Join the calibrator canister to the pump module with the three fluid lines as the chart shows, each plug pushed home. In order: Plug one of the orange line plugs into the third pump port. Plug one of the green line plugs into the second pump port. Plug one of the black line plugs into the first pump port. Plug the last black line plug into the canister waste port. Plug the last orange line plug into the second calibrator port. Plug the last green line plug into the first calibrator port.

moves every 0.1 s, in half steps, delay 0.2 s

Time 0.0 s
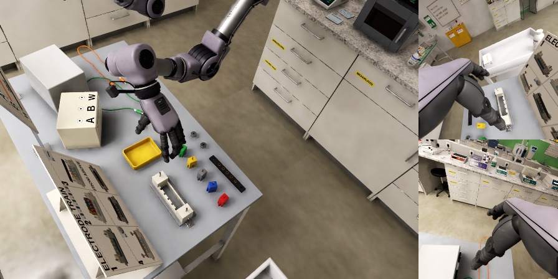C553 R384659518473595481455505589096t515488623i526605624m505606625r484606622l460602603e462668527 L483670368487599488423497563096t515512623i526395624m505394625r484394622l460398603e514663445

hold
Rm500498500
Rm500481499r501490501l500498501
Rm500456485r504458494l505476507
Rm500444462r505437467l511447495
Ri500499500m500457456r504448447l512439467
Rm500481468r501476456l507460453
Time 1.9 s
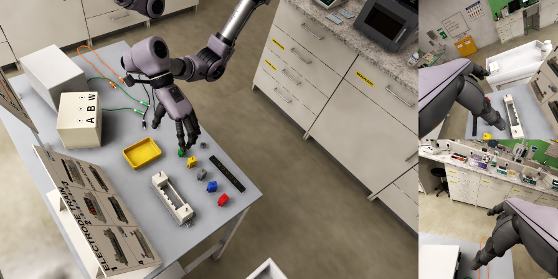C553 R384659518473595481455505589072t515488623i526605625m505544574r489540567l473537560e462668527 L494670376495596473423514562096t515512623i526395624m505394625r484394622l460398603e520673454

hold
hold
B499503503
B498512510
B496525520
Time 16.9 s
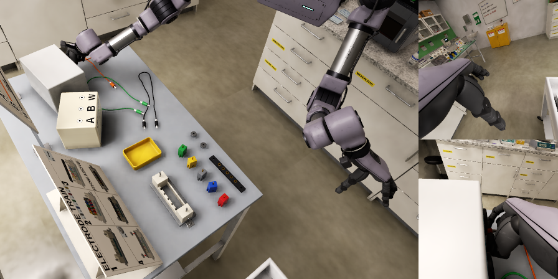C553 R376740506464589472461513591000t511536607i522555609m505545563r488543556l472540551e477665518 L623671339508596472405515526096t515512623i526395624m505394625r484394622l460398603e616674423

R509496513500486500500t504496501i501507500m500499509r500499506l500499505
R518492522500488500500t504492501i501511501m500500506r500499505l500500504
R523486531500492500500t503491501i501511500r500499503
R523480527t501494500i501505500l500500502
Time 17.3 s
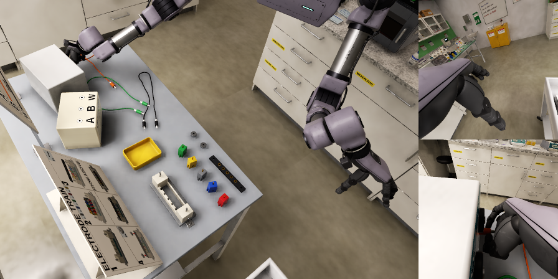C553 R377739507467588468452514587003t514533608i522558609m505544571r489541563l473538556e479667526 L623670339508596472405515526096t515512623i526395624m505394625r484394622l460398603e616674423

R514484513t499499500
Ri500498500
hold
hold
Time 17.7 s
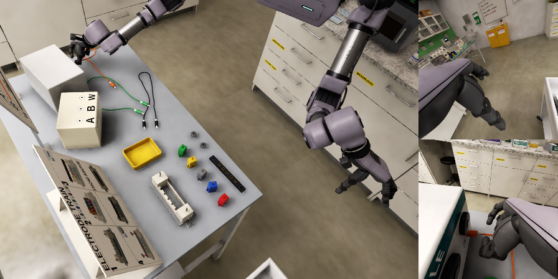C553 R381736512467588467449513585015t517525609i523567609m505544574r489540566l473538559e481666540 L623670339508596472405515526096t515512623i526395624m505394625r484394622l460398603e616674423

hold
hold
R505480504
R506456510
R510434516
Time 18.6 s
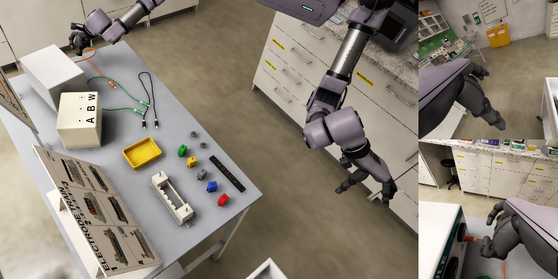C553 R383724515467588467449513585013t516526609i523566609m505544574r489540566l473538559e478657554 L623670339508596472405515526096t515512623i526395624m505394625r484394622l460398603e616674423

hold
hold
hold
hold
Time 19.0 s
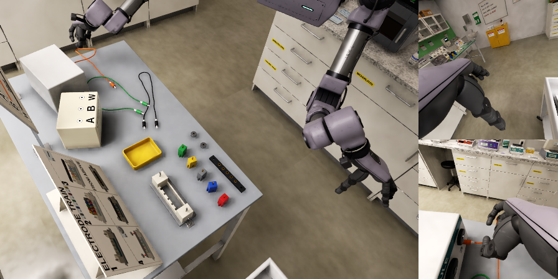C553 R385718516467588467449513585013t516526609i523566609m505544574r489540566l473538559e475648560 L623670339508596472405515526096t515512623i526395624m505394625r484394622l460398603e616674423

hold
R512510490501484494500
R527522477504466487500
R540530468504450482500
R550534462503444481500
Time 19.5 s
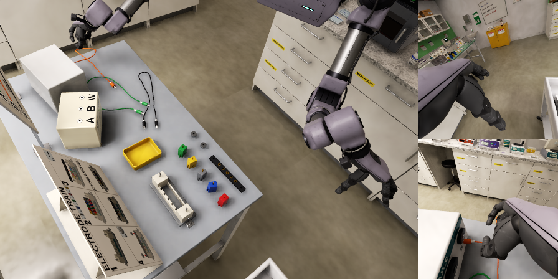C553 R386718515470589465446514583013t516526609i523566609m505544574r489540566l473538559e475648560 L623670339508596472405515526096t515512623i526395624m505394625r484394622l460398603e616674423

R554534462501438480500
R562536459500434482500
R564534460499434484500
R568534460495432487500
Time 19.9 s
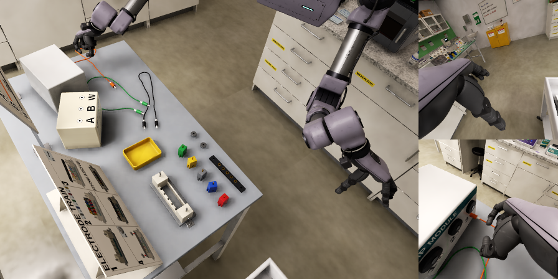C553 R396725508496592461421521558013t516526609i523566609m505544574r489540566l473538559e476646564 L623670339508596472405515526096t515512623i526395624m505394625r484394622l460398603e616674423

R571532459494432490500
R573530460492432494500
R574528458491434496500
R570522456489436499500
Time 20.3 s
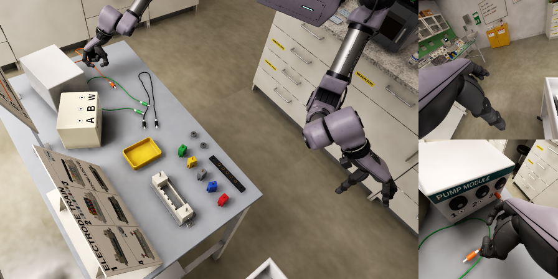C553 R411732499523591464406530515013t516526609i523566609m505544574r489540566l473538559e478647566 L623670339508596472405515526096t515512623i526395624m505394625r484394622l460398603e616674423

R569520454486436502500
R568518451484438506500
R569516449482440509500
R567514450484442510500
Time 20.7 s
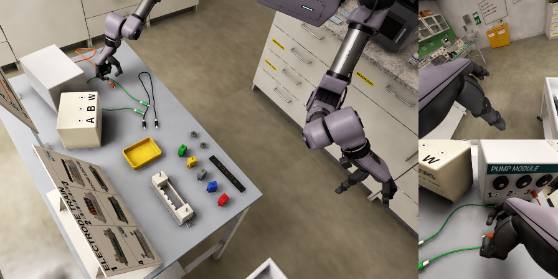C553 R427737491538588472410530469013t516526609i523566609m505544574r489540566l473538559e481651566 L623670339508596472405515526096t515512623i526395624m505394625r484394622l460398603e616674423

R564512456483446512500
R560510458483450512500
R553510464483456512500
R544508470485464508500
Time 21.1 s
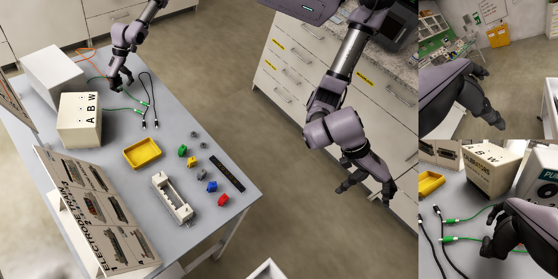C553 R441740481542588478429517432013t516526609i523566609m505544574r489540566l473538559e485656563 L623670339508596472405515526096t515512623i526395624m505394625r484394622l460398603e616674423

R526502484491478505500
R509500495
hold
hold
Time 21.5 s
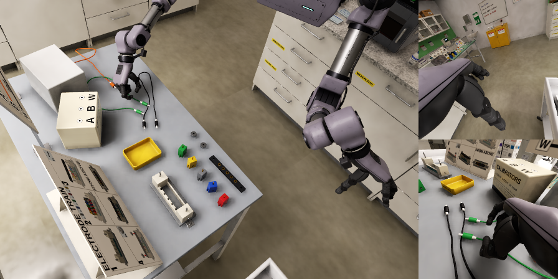C553 R450742475541589480448506415013t516526609i523566609m505544574r489540566l473538559e487660561 L623670339508596472405515526096t515512623i526395624m505394625r484394622l460398603e616674423

hold
R500500500
R511506496500502500500
R534514490500506500500
R547528485500508500500
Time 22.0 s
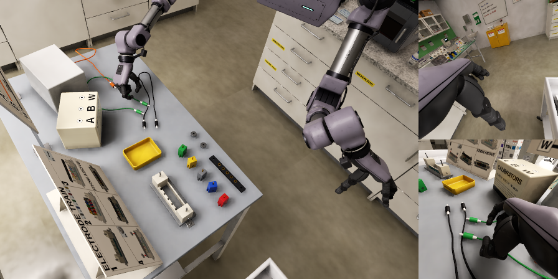C553 R450742475542589481448506415013t516526609i523566609m505544574r489540566l473538559e487660561 L623670339508596472405515526096t515512623i526395624m505394625r484394622l460398603e616674423

R545542484500510500500
R530544488499508502500
R513536495
R502526501
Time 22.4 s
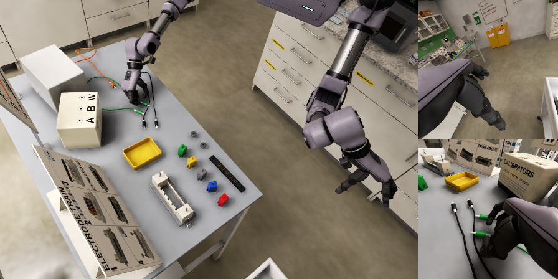C553 R458748472541589478443506418013t516526609i523566609m505544574r489540566l473538559e496667560 L623670339508596472405515526096t515512623i526395624m505394625r484394622l460398603e616674423

hold
hold
Ri500499500
Rt499503500i500495500
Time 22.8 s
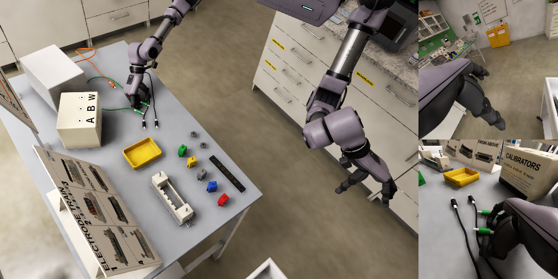C553 R459752471540589478442505418014t517526608i523566609m505544574r489540566l473538559e499670558 L623670339508596472405515526096t515512623i526395624m505394625r484394622l460398603e616674423

hold
Rt499504500i500495500
Ri500495500
hold
Rt499503501i500495500
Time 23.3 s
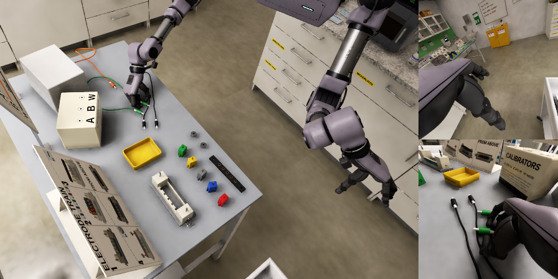C553 R459752472540589478442505418009t517528608i522561609m505544574r489540566l473538559e499670558 L623670339508596472405515526096t515512623i526395624m505394625r484394622l460398603e616674423

Rt499503501i500495500
Rt499503501i500498500
Rt499502499i500498498m500500499
Rt499505498i500495496m500500497r500501498l500500498
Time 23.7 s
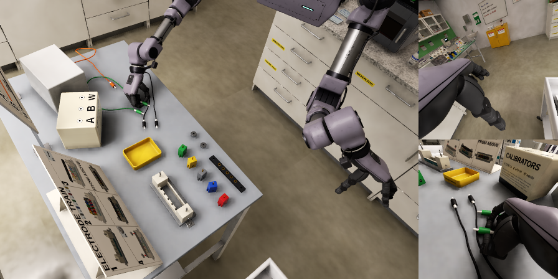C553 R459752472540589478442505418004t517530608i522556610m505544574r489540566l473538559e499670558 L623670339508596472405515526096t515512623i526395624m505394625r484394622l460398603e616674423

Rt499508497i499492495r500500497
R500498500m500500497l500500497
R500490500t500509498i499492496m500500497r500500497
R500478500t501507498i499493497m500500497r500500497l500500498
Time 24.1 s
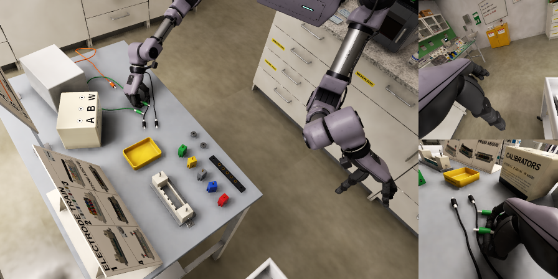C553 R459752472540589478442505418003t517532607i522555608m505544572r489540564l473538558e499670558 L623670339508596472405515526096t515512623i526395624m505394625r484394622l460398603e616674423

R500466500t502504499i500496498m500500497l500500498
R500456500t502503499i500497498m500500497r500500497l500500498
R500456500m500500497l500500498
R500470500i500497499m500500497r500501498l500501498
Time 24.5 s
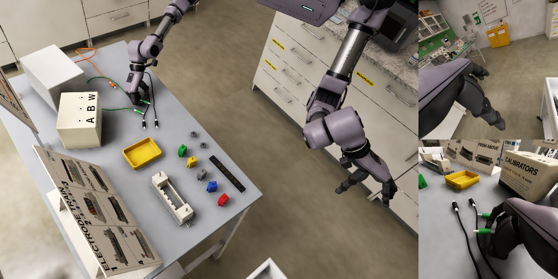C553 R459748471540589478442505418002t515532608i522555609m505544569r489540560l473538555e498668560 L623670339508596472405515526096t515512623i526395624m505394625r484394622l460398603e616674423

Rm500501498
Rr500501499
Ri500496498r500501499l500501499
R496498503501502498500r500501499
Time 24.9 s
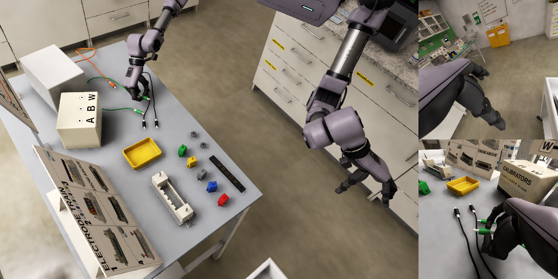C553 R459742472539589478442505418003t516532608i522555609m505544565r488541558l473539553e496664564 L623670339508596472405515526096t515512623i526395624m505394625r484394622l460398603e616674423

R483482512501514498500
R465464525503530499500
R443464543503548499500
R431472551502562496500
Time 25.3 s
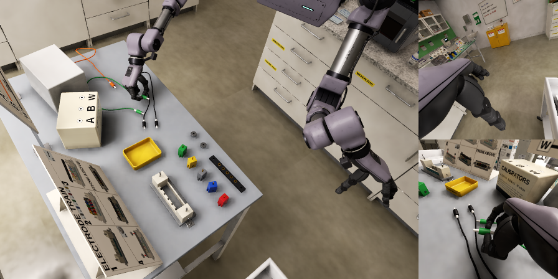C553 R458741472539589476439506421003t516532608i522555609m505545565r488542557l472540552e495663565 L623670339508596472405515526096t515512623i526395624m505394625r484394622l460398603e616674423

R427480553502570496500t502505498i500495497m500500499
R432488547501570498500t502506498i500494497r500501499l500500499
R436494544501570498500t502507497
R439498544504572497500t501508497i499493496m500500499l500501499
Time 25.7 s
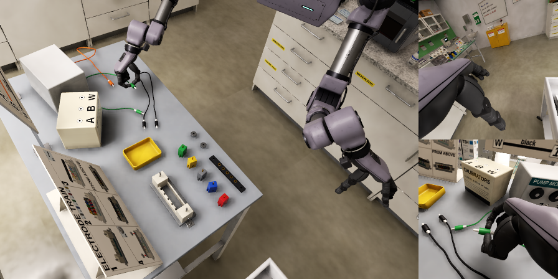C553 R444734482529589465413509451003t516532608i522555609m505545564r488542557l472540552e492654573 L623670339508596472405515526096t515512623i526395624m505394625r484394622l460398603e616674423

R437500543504572497500t501509496i499492495
R436502540504574497500t502509496
R437504538504572497500t502510496i499490495
R435504537504570497500
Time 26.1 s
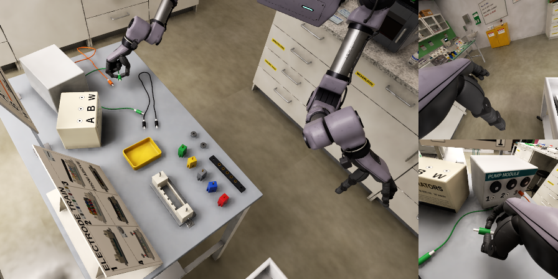C553 R431733490511589456401512499003t516532608i522555609m505545563r488543556l472540551e492653573 L623670339508596472405515526096t515512623i526395624m505394625r484394622l460398603e616674423

R430508539505572498500
R424512537505572498500
R412520535504572497500
R405526527504568497500
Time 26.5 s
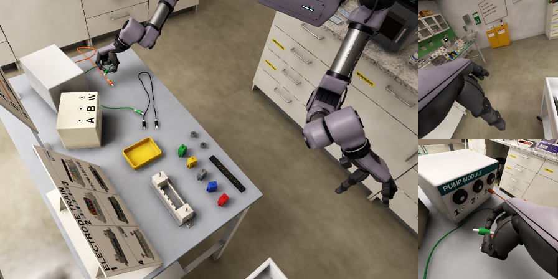C553 R416734498491590457412514546003t516532608i522554610m505545563r488543556l472540551e492659567 L623670339508596472405515526096t515512623i526395624m505394625r484394622l460398603e616674423

R419526507504548497500
R442522487504526497500
R469514485503510499500
hold
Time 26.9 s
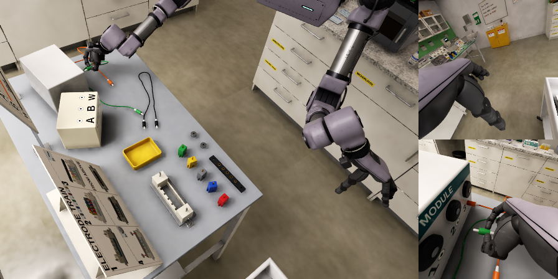C553 R398738504476591466441514579003t516532608i522554610m505545563r488543556l472540551e488668547 L623670339508596472405515526096t515512623i526395624m505394625r484394622l460398603e616674423

Rt503509496i500492495
Rt502507497i499495497
R499500497502500501500t502506498i500496498
R495500493506500496500
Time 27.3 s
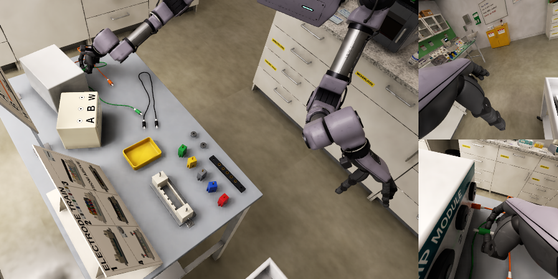C553 R394740502475591468445514582003t516532608i522554610m505545563r488543556l472540551e486670540 L623670339508596472405515526096t515512623i526395624m505394625r484394622l460398603e616674423

R490498488509498491500m500500501r500500501l500499501
R486496484507498490500
R486498484
R487500485503500499500
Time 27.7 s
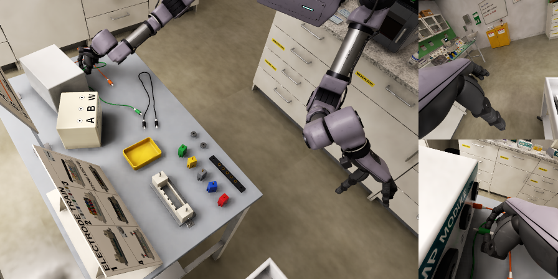C553 R393740501477593471444512582003t516532608i522555610m505545563r488543556l472540551e485670536 L623670339508596472405515526096t515512623i526395624m505394625r484394622l460398603e616674423

R488500488
R491500491
Ri499494496
Rt503507497i500493496m500500499r500500499
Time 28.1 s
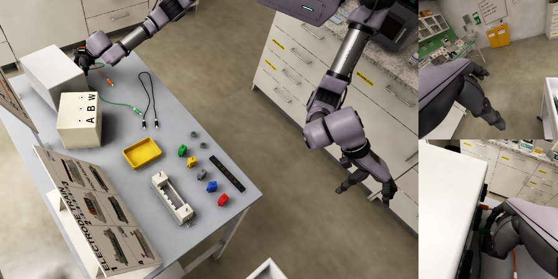C553 R390740498480594473445512582002t516532608i522555610m505545564r488543557l472540552e484670530 L623670339508596472405515526096t515512623i526395624m505394625r484394622l460398603e616674423

Rt503508496i499492495l500501499
Rt503509496i499491495
hold
R500498500t503510496i499490494
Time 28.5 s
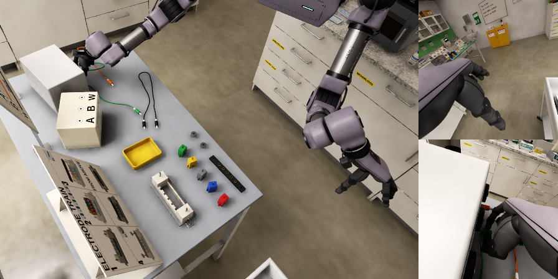C553 R390740498480594473444512582002t516532608i522555610m505545563r488543556l472540552e483670529 L623670339508596472405515526096t515512623i526395624m505394625r484394622l460398603e616674423

R505498507
R514498513t503509496i499491494
R518500518t503506497i500494496
R514500516t502505498i500495497
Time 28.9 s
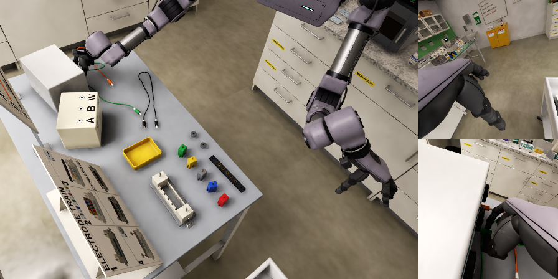C553 R390739498479594473444512582002t516533608i522555610m505545563r488543556l472540551e484670530 L623670339508596472405515526096t515512623i526395624m505394625r484394622l460398603e616674423

hold
Rm500500501r500500501l500499501
hold
hold
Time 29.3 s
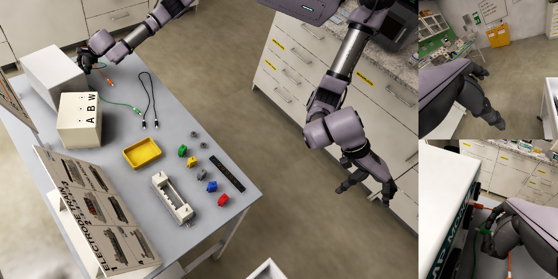C553 R393739501479594473444512582002t517532608i522555610m505545563r488543556l472540551e485670535 L623670339508596472405515526096t515512623i526395624m505394625r484394622l460398603e616674423

hold
hold
hold
R499500502
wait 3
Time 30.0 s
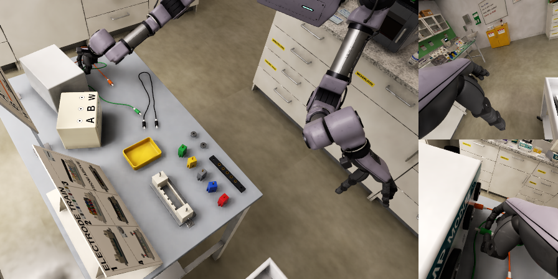C553 R393739501479594473444512582003t517532608i522555610m505545564r488543557l472540552e485670535 L623670339508596472405515526096t515512623i526395624m505394625r484394622l460398603e616674423

R497500496502494496500
R494500495504490491500
R490498493505486489500
R491498491507486490500
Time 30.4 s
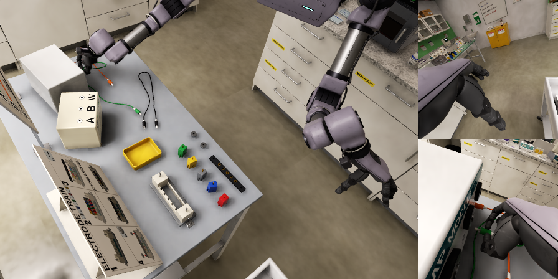C553 R393740501482595473442512581003t517532608i522555610m505545564r488543557l472540552e485670535 L623670339508596472405515526096t515512623i526395624m505394625r484394622l460398603e616674423

R489498490505492494500
R489500486502496496500
R489500486
R490500488
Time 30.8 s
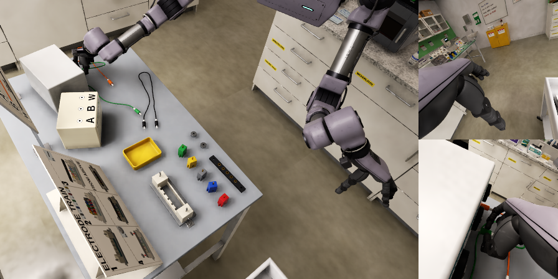C553 R391739499489596476437513577003t517532608i522555610m505545564r488543557l472540552e482669531 L623670339508596472405515526096t515512623i526395624m505394625r484394622l460398603e616674423

hold
hold
Rt502506498i500494496
Rt502507497i500493495r500500499
